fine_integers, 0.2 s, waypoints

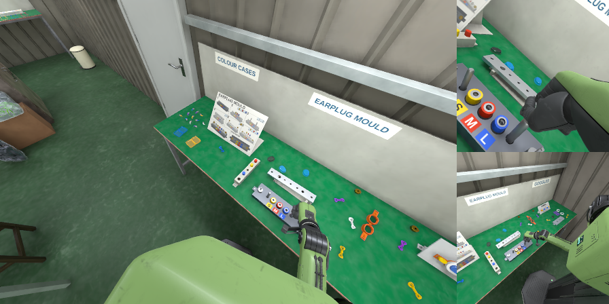R 402 -190 108, 17 -1 -98, 98 -5 18, 0, tips 35 65 102, 20 42 64, 6 40 64, -10 38 59. Base. Camera 117 28 832, 54 23 -81, 39 -92 0
40183,-18993,10801,21826,20688,1804,0,3454,6547,10179,2048,4227,6362,573,4032,6390,-980,3759,5854,0,0,0

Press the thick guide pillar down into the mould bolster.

39676,-18166,10073,22467,21110,818,0,3401,6577,10157,2045,4237,6355,569,4029,6421,-978,3762,5845,-1,0,-3
